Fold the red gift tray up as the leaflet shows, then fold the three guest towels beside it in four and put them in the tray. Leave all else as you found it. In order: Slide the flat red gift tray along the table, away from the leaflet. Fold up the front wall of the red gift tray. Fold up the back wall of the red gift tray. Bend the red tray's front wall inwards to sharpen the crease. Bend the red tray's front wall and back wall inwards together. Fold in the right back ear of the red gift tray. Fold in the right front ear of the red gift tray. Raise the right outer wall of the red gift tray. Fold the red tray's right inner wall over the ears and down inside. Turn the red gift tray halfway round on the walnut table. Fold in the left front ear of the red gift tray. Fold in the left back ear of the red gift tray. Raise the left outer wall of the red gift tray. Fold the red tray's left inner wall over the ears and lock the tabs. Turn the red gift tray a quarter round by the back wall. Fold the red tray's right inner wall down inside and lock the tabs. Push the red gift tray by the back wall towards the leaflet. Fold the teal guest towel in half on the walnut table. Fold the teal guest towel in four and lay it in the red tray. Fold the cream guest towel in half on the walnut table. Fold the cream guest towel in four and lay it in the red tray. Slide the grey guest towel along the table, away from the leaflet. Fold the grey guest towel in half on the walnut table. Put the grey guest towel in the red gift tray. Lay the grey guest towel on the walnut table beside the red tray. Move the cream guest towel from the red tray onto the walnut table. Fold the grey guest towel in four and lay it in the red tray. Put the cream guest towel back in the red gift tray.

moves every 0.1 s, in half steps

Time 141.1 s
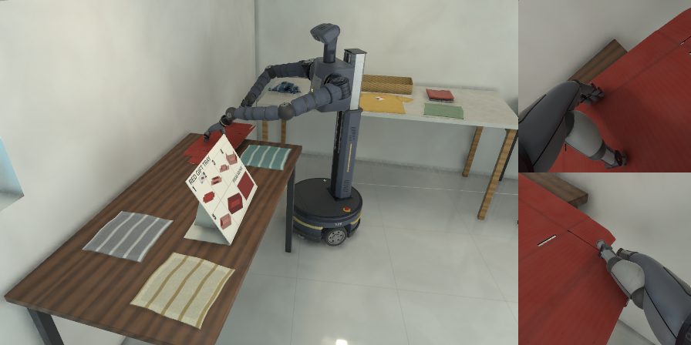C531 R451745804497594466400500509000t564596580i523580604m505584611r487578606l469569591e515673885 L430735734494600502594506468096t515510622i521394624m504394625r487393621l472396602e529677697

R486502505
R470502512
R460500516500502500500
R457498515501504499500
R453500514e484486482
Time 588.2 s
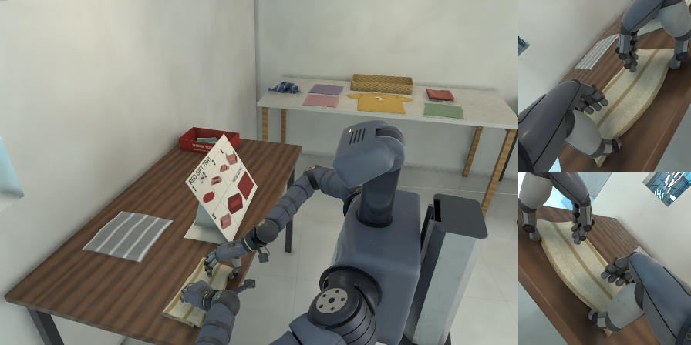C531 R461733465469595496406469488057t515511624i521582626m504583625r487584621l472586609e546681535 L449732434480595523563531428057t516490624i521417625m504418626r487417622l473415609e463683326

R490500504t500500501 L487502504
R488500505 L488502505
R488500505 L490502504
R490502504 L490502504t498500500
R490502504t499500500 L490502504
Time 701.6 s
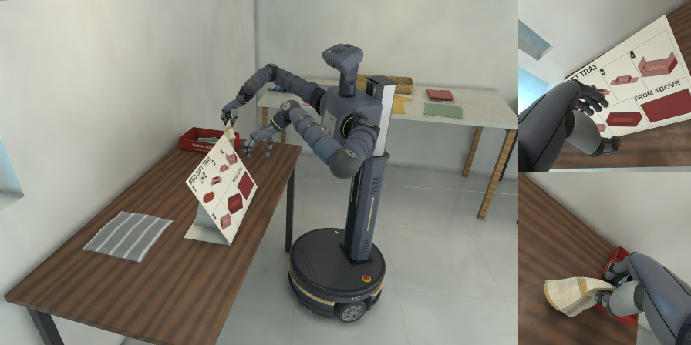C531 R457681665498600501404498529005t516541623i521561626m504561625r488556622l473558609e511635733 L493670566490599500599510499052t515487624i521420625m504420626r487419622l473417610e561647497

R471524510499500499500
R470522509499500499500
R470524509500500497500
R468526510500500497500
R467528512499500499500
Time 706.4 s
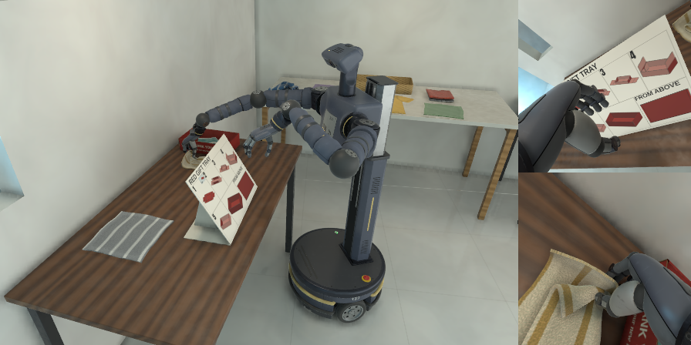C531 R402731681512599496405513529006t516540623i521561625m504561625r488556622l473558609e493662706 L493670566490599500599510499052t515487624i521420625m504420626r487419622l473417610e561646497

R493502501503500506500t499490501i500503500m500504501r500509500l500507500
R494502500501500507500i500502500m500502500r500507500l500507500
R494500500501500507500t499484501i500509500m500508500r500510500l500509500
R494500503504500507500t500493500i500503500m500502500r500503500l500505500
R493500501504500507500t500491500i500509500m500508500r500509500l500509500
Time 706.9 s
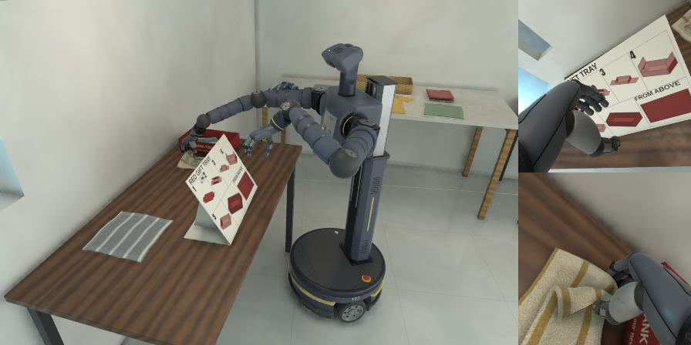C531 R400732682506600498404507529027t515525624i521568625m504567625r488567622l473569609e493662706 L493670566490599500599510499052t515487624i521420625m504420626r487419622l473417610e561646497

R493502501501500507500t500498500i500503500m500503500r500503500l500504500
R493502501501500507500t500493500i500508500m500509500r500509500l500509500
R493502501501500507500t500497500i500503500m500503500r500503500l500503500
R493500501501500507500t500492500i500508500m500508500r500508500l500508500
R493500501503500506500t500497500i500503500m500503500r500503500l500503500
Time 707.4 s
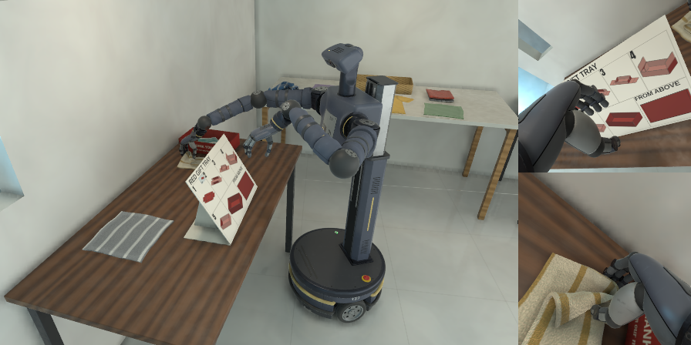C531 R398732682500600500404500529042t515519624i521575625m504575625r488576622l473578610e494663707 L493670566490599500599510499052t515487624i521420625m504420626r487419622l473417610e561646497

R493500501503500506500t500492500i500508500m500508500r500508500l500506500
R494502500501500507500t500497500i500502500m500502500r500503500l500502500
R494502503503500509500t500491500i500508500m500508500r500508500l501505500
R494500503
R496500501501500504500
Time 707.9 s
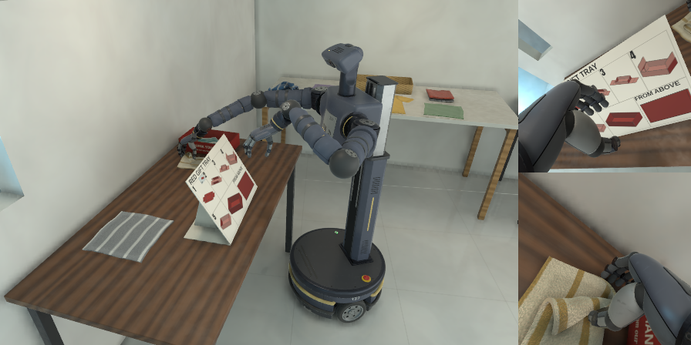C531 R396732683494600502404494529061t515509624i521585626m504585625r488586622l473586610e494663707 L493670566490599500599510499052t515487624i521420625m504420626r487419622l473417610e561646497

R499500499t501497500l499503500e496494498
Rt501498500
hold
hold
hold
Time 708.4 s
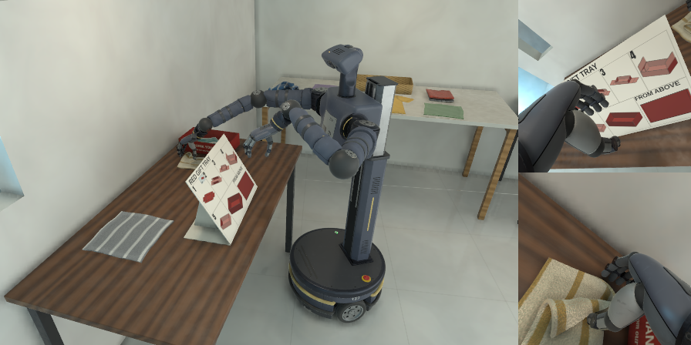C531 R396732683493600502404493529065t515506624i521587626m504587625r488587622l472589609e493662707 L493670566490599500599510499052t515487624i521420625m504420626r487419622l473417610e561647497

R506498497500500503500
R512496495503498506500
R514494495503496509500
R514494495503496509500
R513496493503496509500t500501500
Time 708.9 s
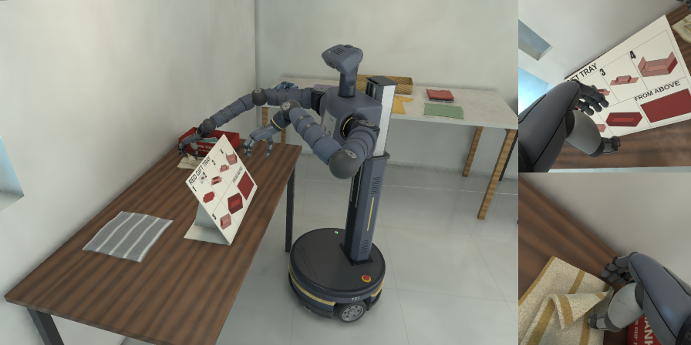C531 R398731681488599503404487526066t515506624i521587626m504587625r488587622l472589609e495661711 L493670566490599500599510499052t515487624i521420625m504420626r487419622l473417610e561647497

R510498493501496507500
R509498492501496507500
R507498493503496506500
R507500493501496504500
R506500492501496504500
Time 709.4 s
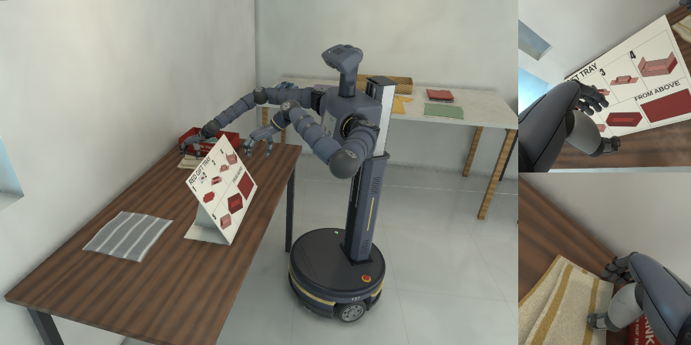C531 R400731680481598505405481523065t515507624i521587626m504587625r488587622l472589609e496660714 L493670566490599500599510499052t515487624i521420625m504420626r487419622l473417610e561647497

R507500490501496504500
R505500490501496504500
R497500491501496504500
R490500490501496504500
R485500490501496504500
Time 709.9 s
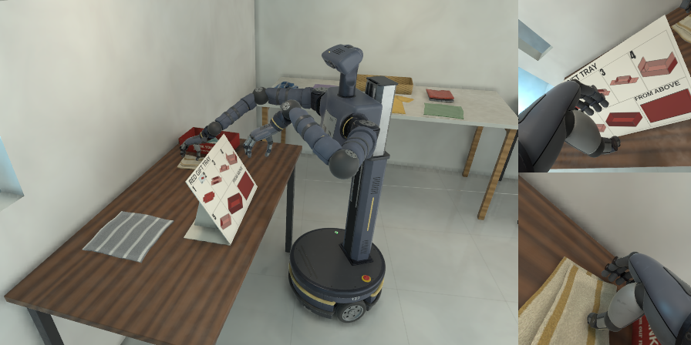C531 R400731677477597505405477519065t515507624i521587626m504587625r488587622l472589609e496661714 L493670566490599500599510499052t515487624i521420625m504420626r487419622l473417610e561647497

R485500490
R486500491500498503500
R486498491500498503500
R483498491500496503500
R483498491501496504500
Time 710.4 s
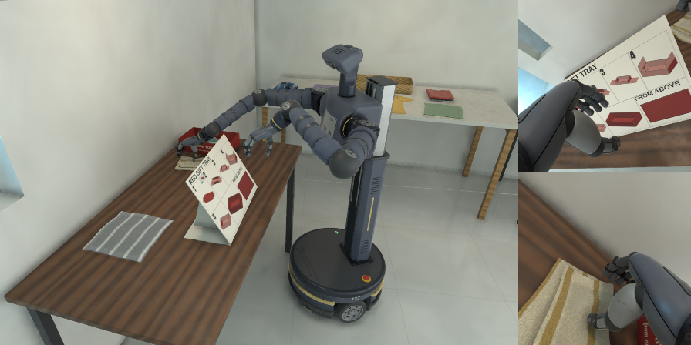C531 R396731674475597505405474516065t515507624i521587626m504587625r488587622l472589609e495662711 L493670566490599500599510499052t515487624i521420625m504420626r487419622l473417610e561647497

R485500492501498504500
R483498491e491502478
R482498489500498503500e494498479
R482498492
R482500492500500503500
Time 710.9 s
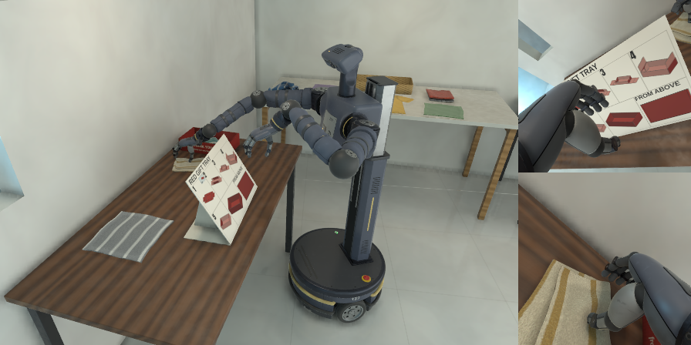C531 R391730672472596505405472514065t515507624i521587626m504587625r488587622l472589609e493663706 L493670566490599500599510499052t515487624i521420625m504420626r487419622l473417610e561647497

R482500492
R481498491500500503500
R482498492
R482498492500500503500
R480496494
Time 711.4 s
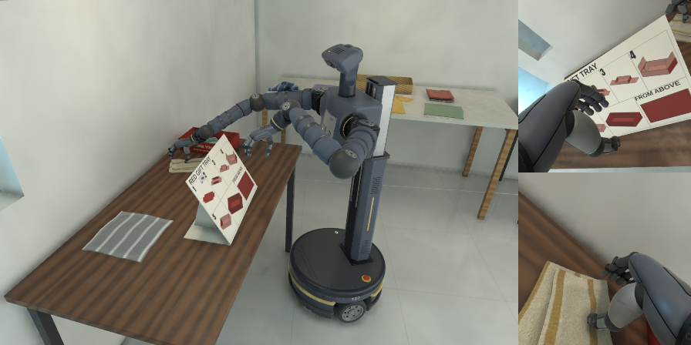C531 R386730670470595505406470515065t515507624i521587626m504587625r488587622l472589609e492665699 L493670566490599500599510499052t515487624i521420625m504420626r487419622l473417610e561647497

R480492494501500501500
R480488496501500501500
R482482498
R483478499
R490484498
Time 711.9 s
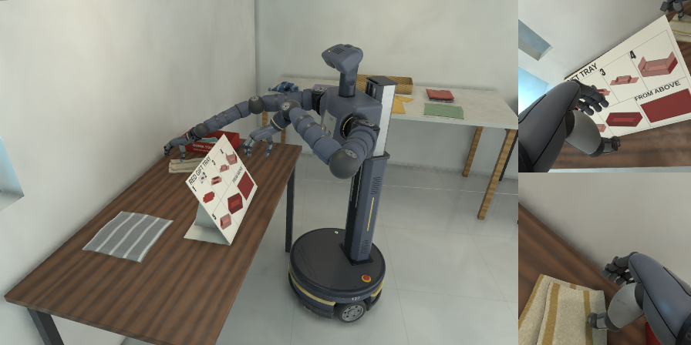C531 R381726669470595505406469514065t515507624i521587626m504587625r488587622l472589609e491666693 L493670566490599500599510499052t515487624i521420625m504420626r487419622l473417610e561647497

hold
hold
R523496498499496496500t500499500l500501500
R545494496499490490500i500501500m500501500r500501500
R554492499499488487500e515466566
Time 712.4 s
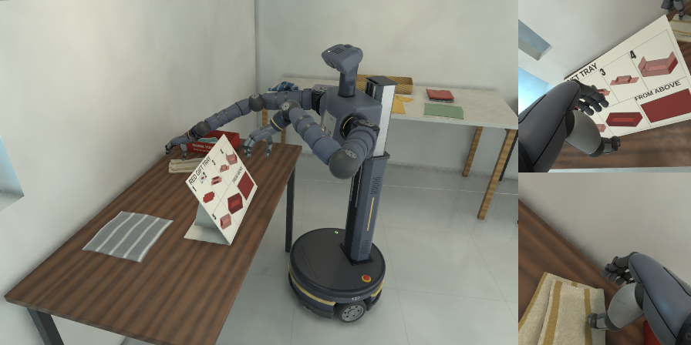C531 R385725668473596504405472511065t515507624i521587626m504587625r488587622l472589609e491663699 L493670566490599500599510499052t515487624i521420625m504420626r487419622l473417610e561647497

R554494499499488487500t500499500i500501500m500501500r500502500l500502499e512470554
R550496498499488487500m500501500e515476549
R547498497499488487500t500499500i500501500m500501500e514480542
R543500499499488487500t500499500
R538500500499488487500t500499500m500501500
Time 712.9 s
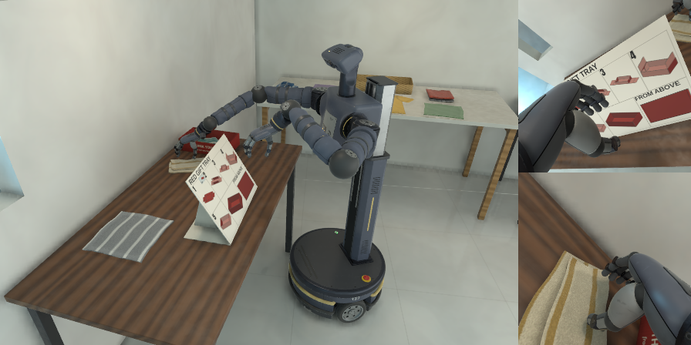C531 R399724668483599501401483501067t515506624i521588626m504588625r488589622l473587610e495657711 L493670566490599500599510499052t515487624i521420625m504420626r487419622l473417610e561647497

R538502500499488487500
R537504501500490489500t500499500i500501500l500504499
R535508503500490492500
R532512503500490492500t500499500m500501500r500501500l499504499
R528514504500492492500
